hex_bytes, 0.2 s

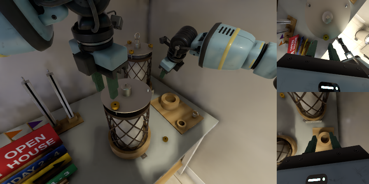R 130 353 546, -11 90 43, 70 -24 67, 42. L -79 217 258, -1 100 7, 82 5 -56, 36. Base. Head -12 41. Camera 1359, 0 66 75, 100 0 0

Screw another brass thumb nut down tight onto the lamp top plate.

75E7877FC8497E56339DC7A67AF7B284885061DAB2800800800800800
